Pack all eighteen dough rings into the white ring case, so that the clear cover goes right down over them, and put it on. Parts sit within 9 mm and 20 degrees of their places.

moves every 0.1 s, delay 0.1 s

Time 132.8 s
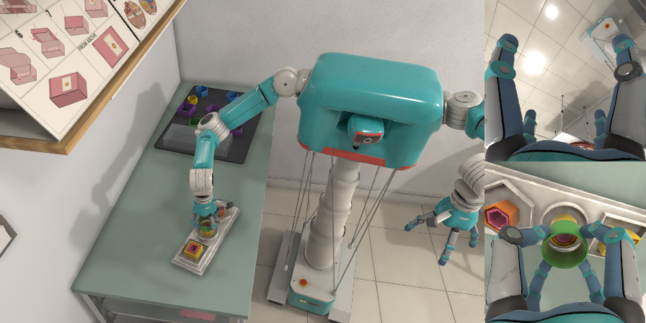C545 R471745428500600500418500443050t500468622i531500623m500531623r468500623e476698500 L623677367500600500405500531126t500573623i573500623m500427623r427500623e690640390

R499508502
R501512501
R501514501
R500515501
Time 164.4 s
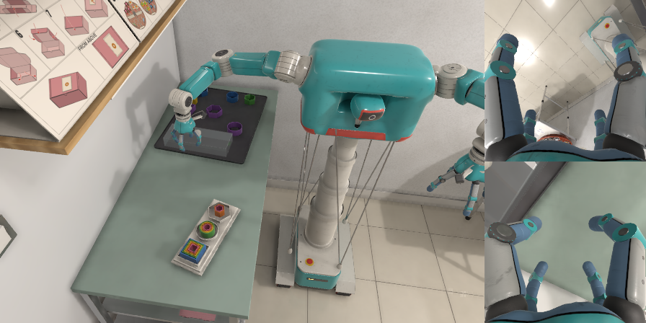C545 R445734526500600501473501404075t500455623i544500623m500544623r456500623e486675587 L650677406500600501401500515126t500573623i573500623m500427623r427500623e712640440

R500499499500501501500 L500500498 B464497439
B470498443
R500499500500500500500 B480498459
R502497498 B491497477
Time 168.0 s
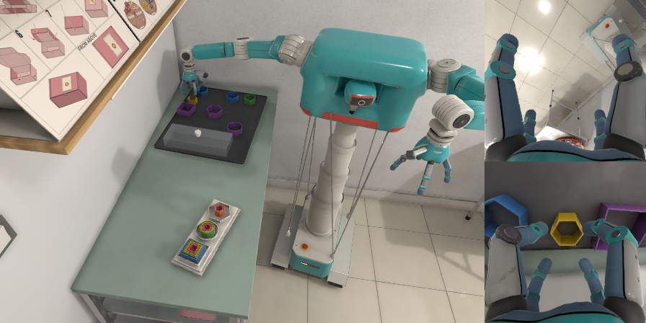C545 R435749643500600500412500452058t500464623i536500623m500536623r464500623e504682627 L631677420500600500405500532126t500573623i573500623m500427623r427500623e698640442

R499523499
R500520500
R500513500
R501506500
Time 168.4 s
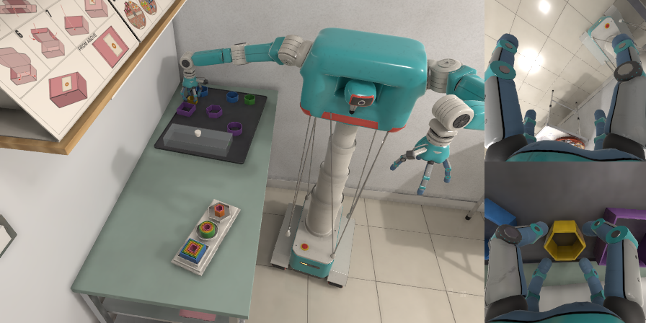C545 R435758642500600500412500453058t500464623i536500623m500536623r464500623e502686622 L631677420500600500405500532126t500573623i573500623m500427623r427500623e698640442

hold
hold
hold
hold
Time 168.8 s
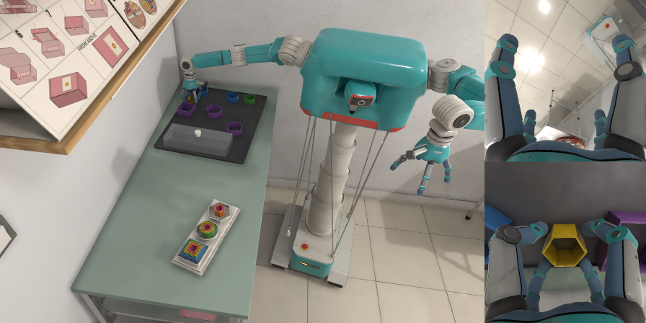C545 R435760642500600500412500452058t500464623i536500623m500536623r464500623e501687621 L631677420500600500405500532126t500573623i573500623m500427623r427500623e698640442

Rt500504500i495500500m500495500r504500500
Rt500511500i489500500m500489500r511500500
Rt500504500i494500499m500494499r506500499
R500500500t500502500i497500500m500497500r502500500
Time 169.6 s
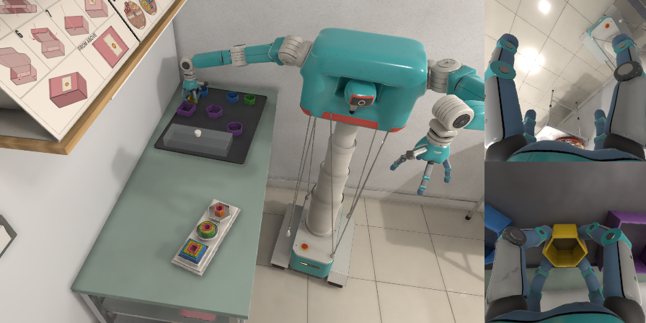C545 R435760642500600500412500452045t500471623i528500623m500529623r470500623e501687621 L631677420500600500405500532126t500573623i573500623m500427623r427500623e698640442

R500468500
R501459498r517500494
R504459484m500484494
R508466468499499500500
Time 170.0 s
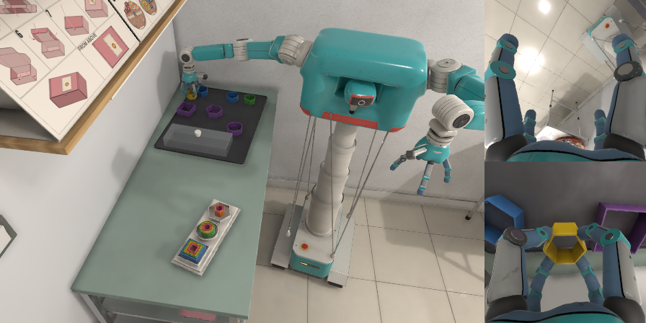C545 R435748642500600500412500452043t500471623i528500623m500528623r471500623e505681627 L631677420501600500405500532126t500573623i573500623m500427623r427500623e698640442

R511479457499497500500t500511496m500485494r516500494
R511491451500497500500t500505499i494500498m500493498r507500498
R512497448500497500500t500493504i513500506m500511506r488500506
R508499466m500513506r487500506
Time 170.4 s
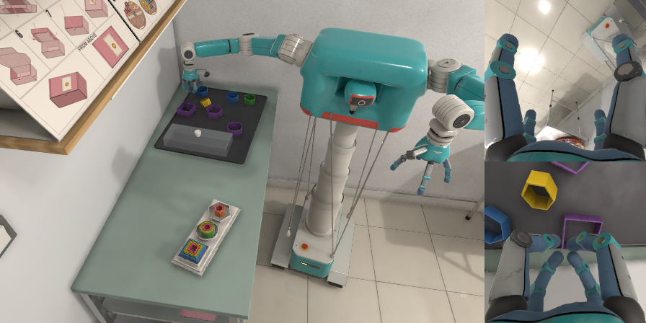C545 R439738624500600500413500450015t500484619i511500617m500512617r488500617e511679633 L631677420500600500405500532126t500573623i573500623m500427623r427500623e698640442

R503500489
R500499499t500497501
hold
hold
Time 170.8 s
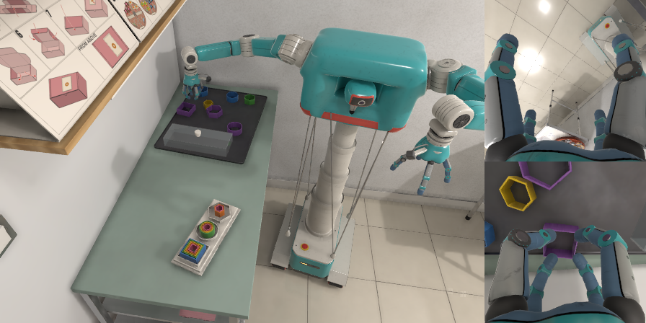C545 R441738616500600500414500449035t500476623i524500623m500524623r476500623e512680633 L631677420500600500405500532126t500573623i573500623m500427623r427500623e698640442

R503499502500497500500t500495500i505500500m500505500r494500500
R505500505500494500500t500490500i510500500m500510500r490500500
R508500509500490500500
R511500512500487500500i506500500e513503506
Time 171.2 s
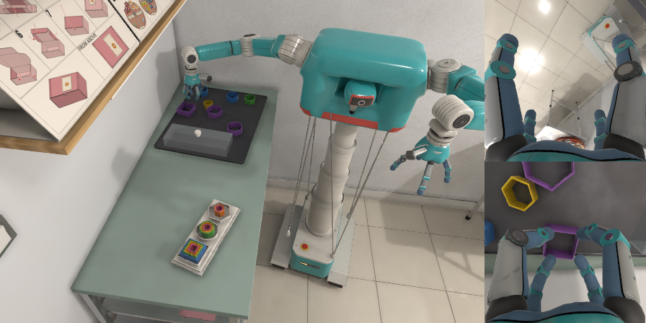C545 R442738616500600500417500445044t500471623i529500623m500528623r472500623e513680634 L631677420500600500405500532126t500573623i573500623m500427623r427500623e698640442

R514501514500484500500e516508506
R515501514500483500500e517511505
R515501515500483500500e517509505
R514502515500482500500e516506505
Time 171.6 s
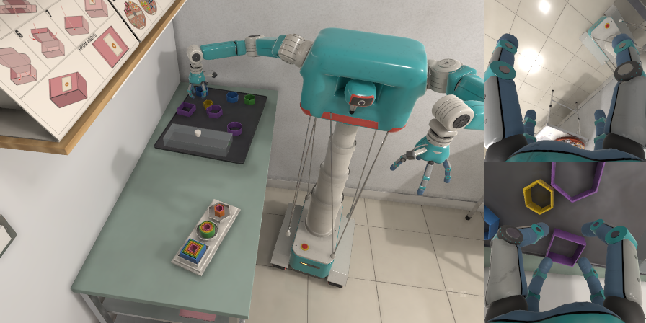C545 R448739622500600500431500427055t500465623i534500623m500534623r466500623e519683636 L631677420501600500405500532126t500573623i573500623m500427623r427500623e698640442

R515504515500482500500e516507504
R515506514500483500500e516509503
R513510513500484500500e514507502
R511513511500486500500
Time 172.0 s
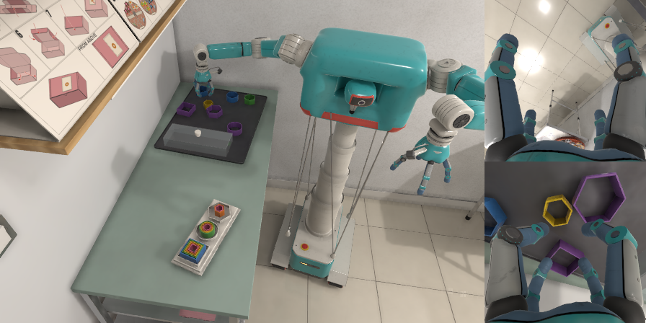C545 R454741628500600500453500411055t500465623i535500623m500534623r466500623e526686638 L631677420500600500405500532126t500573623i573500623m500427623r427500623e698640442

R508515508500491500500
R504515504500496500500
R501508501
R500502500
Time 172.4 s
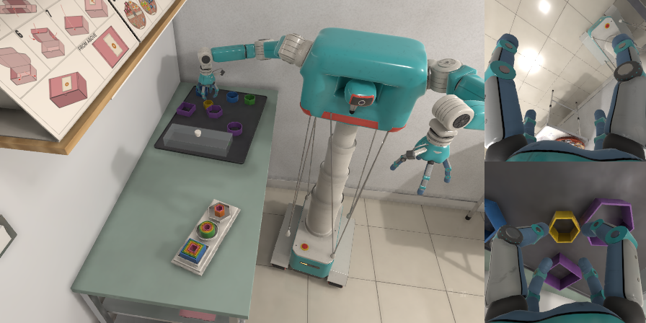C545 R458748632500600500467500406055t500465623i535500623m500534623r466500623e530688638 L631677420500600500405500532126t500573623i573500623m500427623r427500623e698640442

hold
hold
R500505501
R499512501500499500500
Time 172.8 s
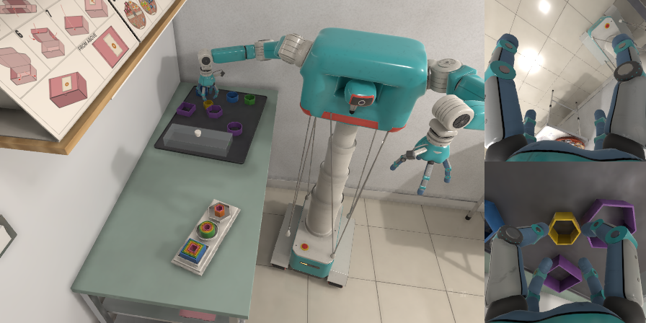C545 R458748632500600500467500406055t500465623i535500623m500534623r466500623e530688638 L631677420500600500405500532126t500573623i573500623m500427623r427500623e698640442

R499519501
R500522500
R501519500
R500513501
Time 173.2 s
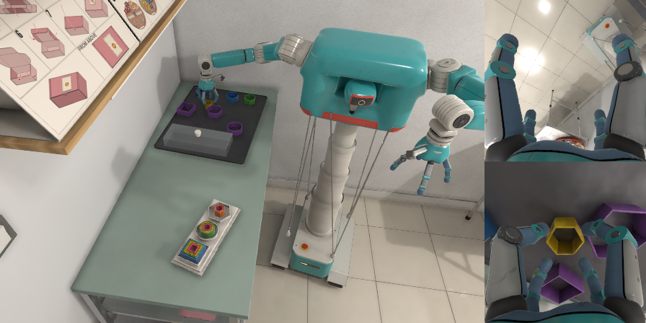C545 R457756632500600500468500405055t500465623i535500623m500534623r466500623e529692636 L631677420500600500405500532126t500573623i573500623m500427623r427500623e698640442

R500506500
hold
hold
R500499501
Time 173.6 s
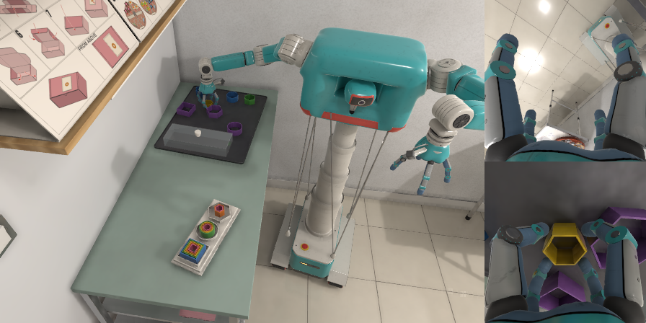C545 R457760632500600500468500405055t500465623i535500623m500534623r466500623e529693635 L631677420500600500405500532126t500573623i573500623m500427623r427500623e698640442

Rt500504500i496500500m500496500r504500500
Rt500505500i495500500
Rt500505500i495500500m500496500r504500500
Rt500505500i495500500m500496500r504500500
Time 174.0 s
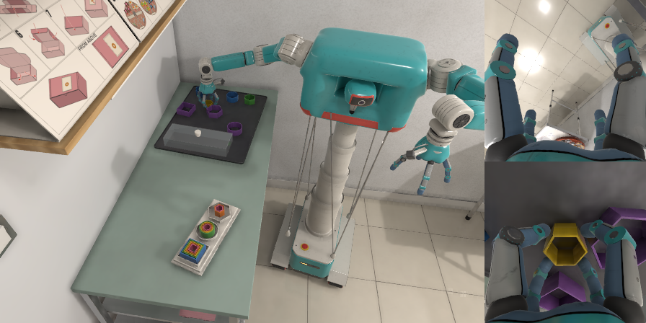C545 R457760632500600500468500405050t500468623i532500623m500532623r468500623e529693635 L631677420500600500405500532126t500573623i573500623m500427623r427500623e698640442

Rt500505500i495500500m500496500r504500500
Rt500500499i499500500m500501500r501500500
R500498500t500505498i493500497m500494498r506500498
R500491500t500509497i487500495m500487496r512500496
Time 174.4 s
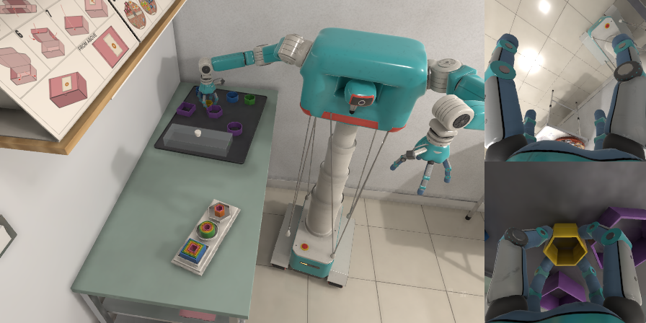C545 R457760632500600500468500405046t500471624i530500624m500530623r470500623e529693635 L631677420500600500405500532126t500573623i573500623m500427623r427500623e698640442

R500481501t500513496i482500493m500482494r517500494
R501469501
R501459497e503491506
R502460484500498500500e502500501
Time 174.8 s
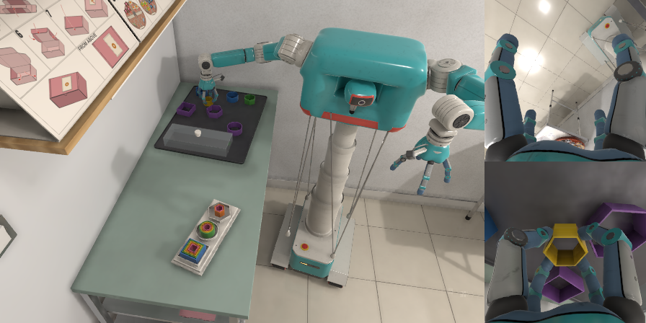C545 R458752632500600500468500405043t500472623i528500623m500529623r472500623e530690638 L631677420500600500405500532126t500573623i573500623m500427623r427500623e698640442

R503466469500497500500
R505478458500496500500
R506490451500495499500
R507497447500494499500
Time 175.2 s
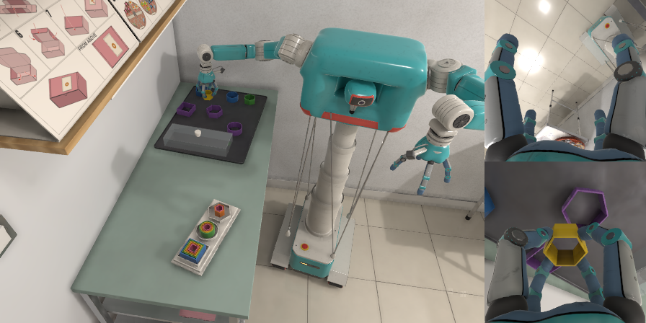C545 R459738620499600500472500404043t500472623i528500623m500529623r472500623e530689638 L631677420501600500405500532126t500573623i573500623m500427623r427500623e698640442

R506499447500494500500e487505492
R506499447499495500500
R507499447499495499500
R507499447500494500500
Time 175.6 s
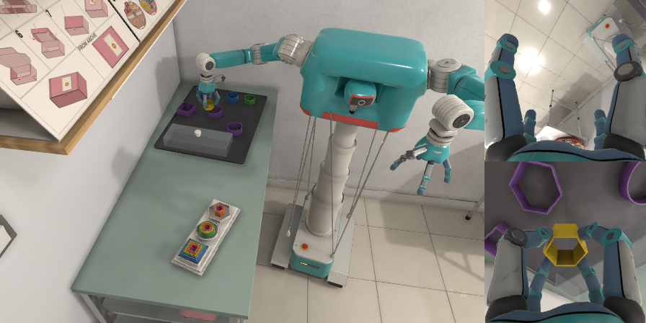C545 R462738596500600500480500402043t500472623i528500623m500529623r472500623e524692634 L631677420500600500405500532126t500573623i573500623m500427623r427500623e698640442

R507499447500494500500e476505483
R507499447499494500500e471495485
R507498448499494500500e468492483
R507498447499495499500e468496477
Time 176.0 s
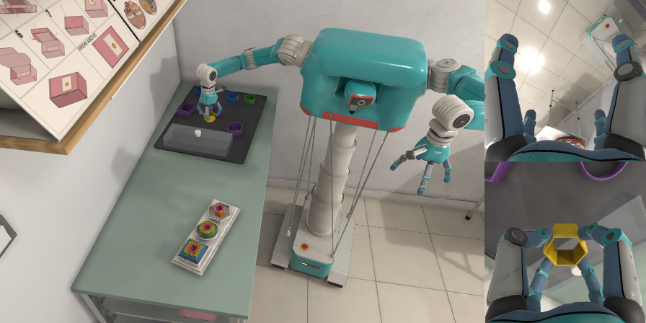C545 R465738573500600500489500401043t500472623i528500623m500529623r472500623e513693627 L631677420500600500405500532126t500573623i573500623m500427623r427500623e698640442

R507499447500495499500e466493473
R507499448500494500500e467494469
R507499447499494500500
R507499447499494500500
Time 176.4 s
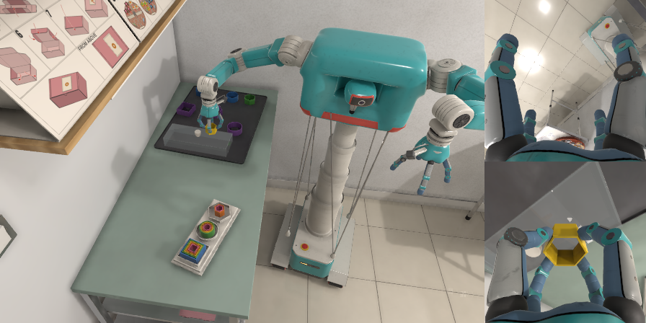C545 R468738550500600501497501400043t500472623i528500623m500529623r472500623e498690615 L631677420500600500405500532126t500573623i573500623m500427623r427500623e698640442

R507498448500495500500
R507498447500495500500e478502455
R507499447499494500500e479497454
R507499448499494500500
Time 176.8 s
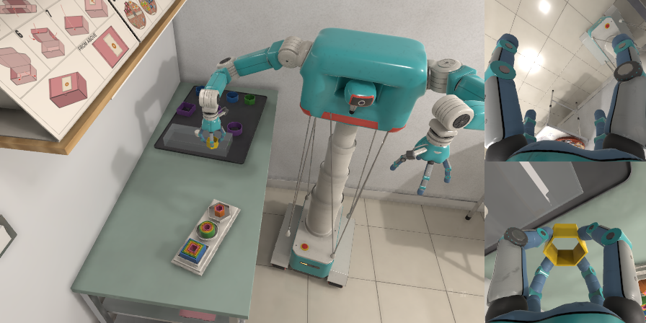C545 R471738526500600501505501400043t500472623i528500623m500529623r472500623e487692596 L631677420500600500405500532126t500573623i573500623m500427623r427500623e698640442

R507498448499494499500
R508498448499494499500
R507498447500494500500
R507499447500495501500
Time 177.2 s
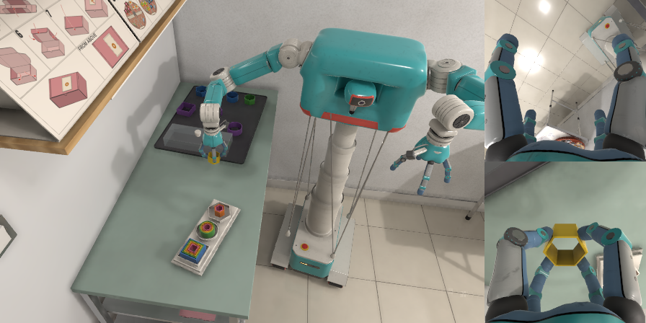C545 R474738503501600500514500401043t500472623i528500623m500529623r472500623e482694574 L631677420500600500405500532126t500573623i573500623m500427623r427500623e698640442

R508498447499495501500
R508498447499494500500
R508498448499494500500
R507499448499494500500
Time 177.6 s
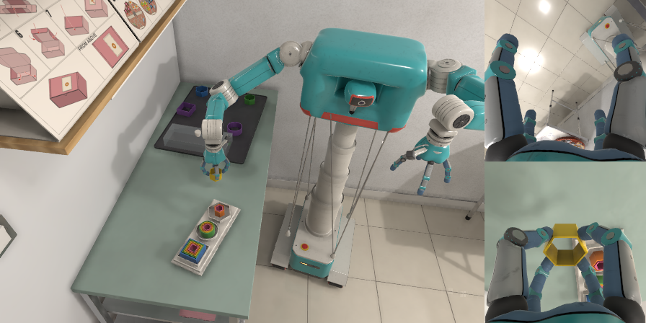C545 R477738479500600501522501403043t500472623i528500623m500529623r472500623e484695550 L631677420500600500405500532126t500573623i573500623m500427623r427500623e698640442

R507500449499495500500
R507505454500495501500
R506511461500496501500
R504513475499497500500
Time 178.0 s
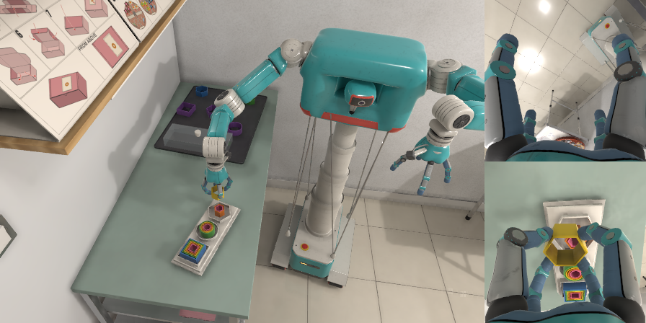C545 R480740456500600501530501405043t500472623i528500623m500529623r472500623e492691527 L631677420500600500405500532126t500573623i573500623m500427623r427500623e698640442

R502512488
R501507497
hold
hold
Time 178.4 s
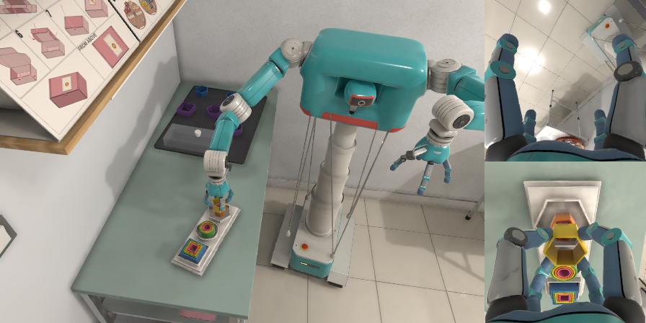C545 R481745449500600500533500406043t500472623i528500623m500529623r472500623e497690519 L631677420500600500405500532126t500573623i573500623m500427623r427500623e698640442

R500498501
hold
hold
Ri484500494
R500498502
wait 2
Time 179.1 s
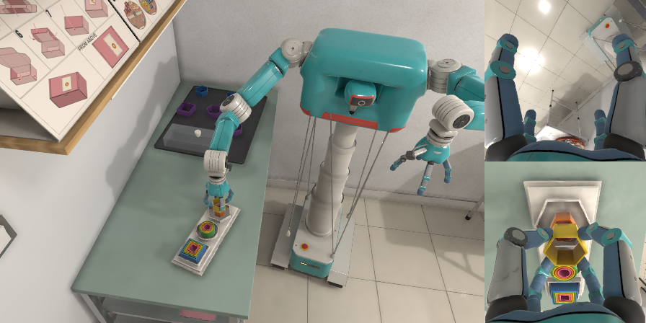C545 R481745449500600500533500406043t500472623i528500623m500529623r472500623e496691520 L631677420500600500405500532126t500573623i573500623m500427623r427500623e698640442

hold
R501499503500499501500
R501500505500498501500
R500502505
R500503503499499500500
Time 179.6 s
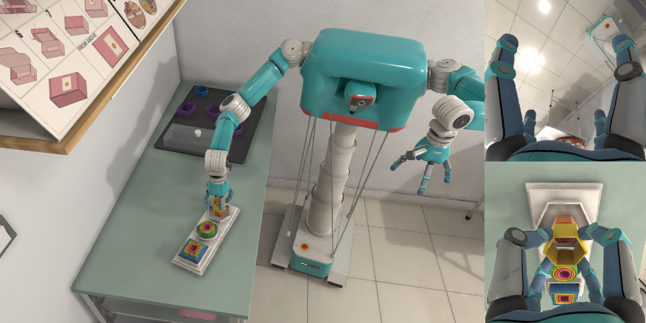C545 R481745450499600500534500406043t500472623i528500623m500529623r472500623e496691521 L631677420500600500405500532126t500573623i573500623m500427623r427500623e698640442

R500507501
R500511501
R500513501500501500500
R501514501
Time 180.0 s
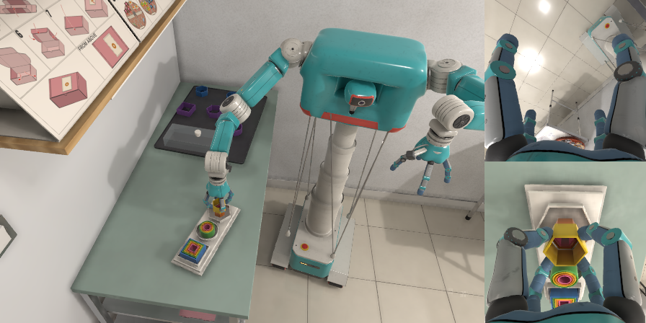C545 R481749451499600499535500406043t500472623i528500623m500529623r472500623e496693522 L631677420500600500405500532126t500573623i573500623m500427623r427500623e698640442

R501514500500501500500
R500511501
R500505501
hold
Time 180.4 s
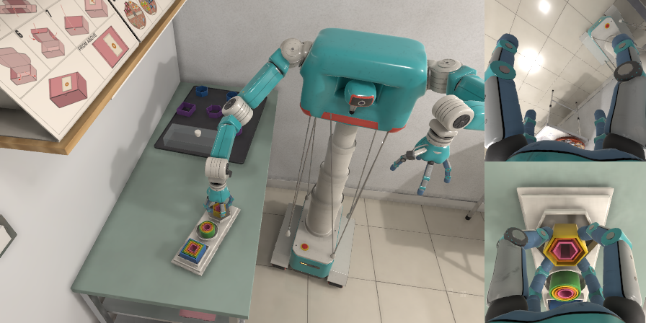C545 R481755450500600500534500406043t500472623i528500623m500529623r472500623e498694521 L631677420500600500405500532126t500573623i573500623m500427623r427500623e698640442

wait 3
Rt500509497i488500497m500488496r512500496
Rt500503499i496500499m500496499r504500499
Rt500499500i501500500m500501500r499500500
R500497500t500498500i502500500m500502500r498500500
R500490500t500497500i503500500m500503500r497500500
R501481502t500496500i504500500m500504500r496500500
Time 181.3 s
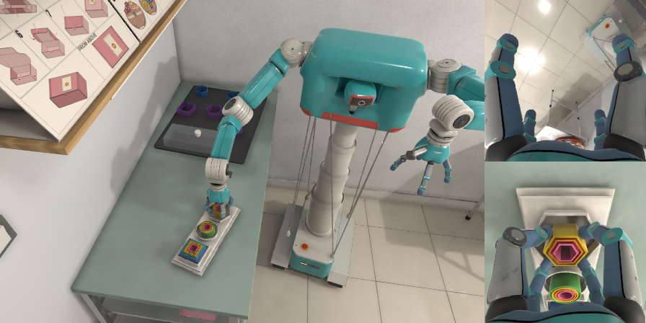C545 R480756451500600500534500406047t500470623i530500623m500531623r470500623e498694521 L631677420500600500405500532126t500573623i573500623m500427623r427500623e698640442

R501470508500501500500t500490500i510500500m500510500r490500500
R501464516500503500500m500508500
R502471532500505500500
R504482547500507500500
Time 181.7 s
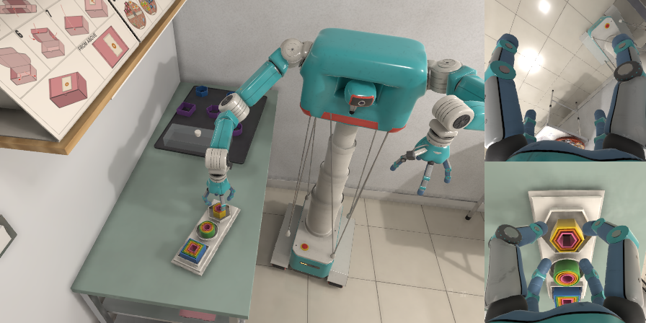C545 R481744454499600499532500405062t500462623i538500623m500538623r462500623e494693525 L631677420500600500405500532126t500573623i573500623m500427623r427500623e698640442

R504491554500509500500t500499500
R503497555500510499500
R503499555500509499500e487502554
R502499554501509499500e487493554
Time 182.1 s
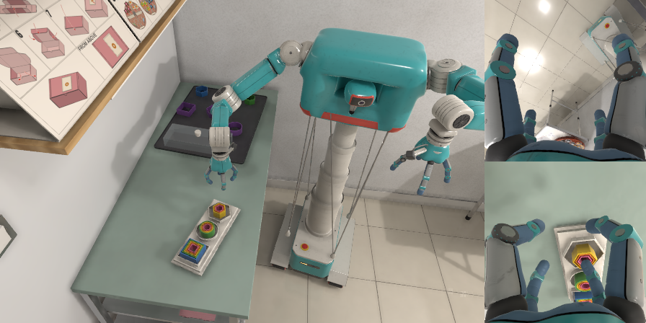C545 R482740475499600499519499402067t500460623i540500623m500540623r460500623e487697547 L631677420500600500405500532126t500573623i573500623m500427623r427500623e698640442

R501499555501509499500
R500499555500509500500
R499499555500509500500
R497499555501509499500
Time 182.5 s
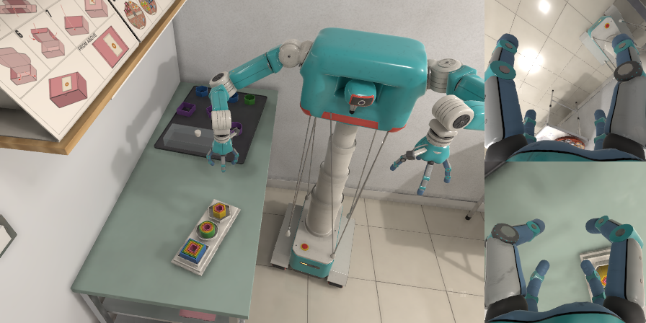C545 R483740499499600499506499400067t500460623i540500623m500540623r459500623e483695572 L631677420501600500405500532126t500573623i573500623m500427623r427500623e698640442

R496499555501509499500
R495499554500509500500
R494499554500509500500e516487552
R493499555501510500500e521489551
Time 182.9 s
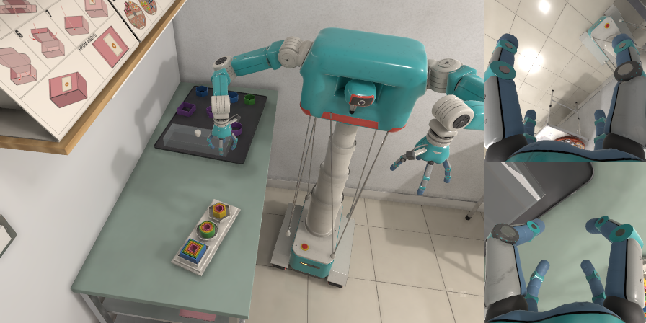C545 R481740523499600499492499400067t500460623i540500623m500540623r459500623e485688596 L631677420501600500405500532126t500573623i573500623m500427623r427500623e698640442

R493500555501510500500
R493500554500509500500
R493499554500509500500e534496542
R493499555501509500500e537499538
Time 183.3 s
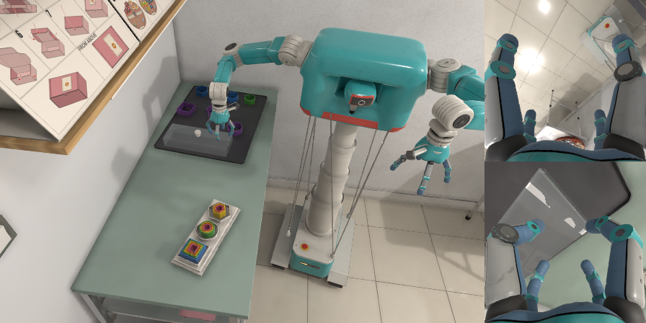C545 R478740547500600499478499402067t500460623i540500623m500540623r459500623e496683617 L631677420501600500405500532126t500573623i573500623m500427623r427500623e698640442

R495499555501509500500
R498499554501509500500
R503499554500509500500e547505527
R507499553500509500500e555522519
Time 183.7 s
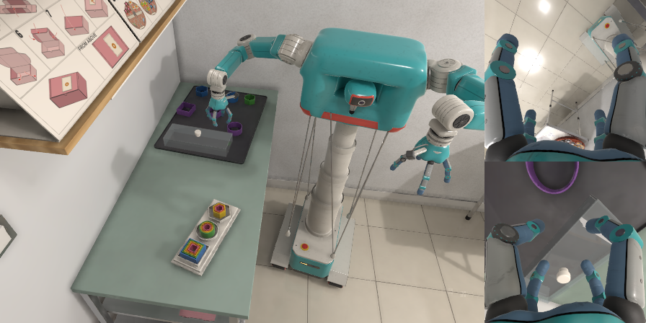C545 R476739571500600500465500406067t500460623i540500623m500540623r459500623e513680633 L631677420501600500405500532126t500573623i573500623m500427623r427500623e698640442

R512500553501509500500e556520514
R515500552501509500500e554515510
R519499550501509500500e554513506
R523499548500509500500e553511502
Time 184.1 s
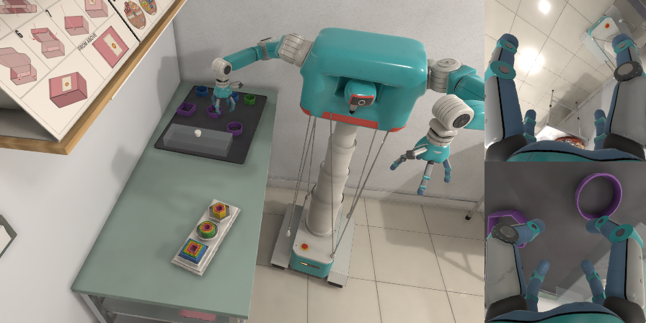C545 R481739594500600500452500412067t500460623i540500623m500540623r459500623e537688640 L631677420500600500405500532126t500573623i573500623m500427623r427500623e698640442

R527499547500509500500e554510498
R529499546501509500500e551505496
R530499544501509500500e548505492
R531500544500509500500e545508487
